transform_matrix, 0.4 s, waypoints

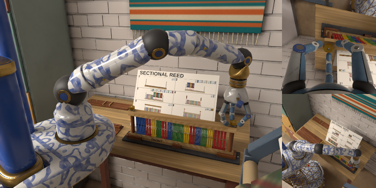R 502 -411 175, -1 -1 -100, 0 100 -1, 40, tips 0 -28 146, 25 14 146, -23 13 146. Base. Camera -354 -722 664, 67 63 -39, 67 -74 -3
matrix: -1.000 0.004 -0.007 0.502 0.004 1.000 -0.009 -0.411 0.007 -0.009 -1.000 0.175; gripper: 0.040; thumb: 0.000 -0.028 0.146; index: 0.025 0.014 0.146; middle: -0.023 0.013 0.146
base: 0.000 0.000 0.000

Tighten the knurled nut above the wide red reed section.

matrix: -1.000 0.006 -0.007 0.504 0.006 1.000 -0.009 -0.413 0.007 -0.009 -1.000 0.175; gripper: 0.008; thumb: 0.000 -0.017 0.146; index: 0.015 0.008 0.146; middle: -0.018 0.010 0.147
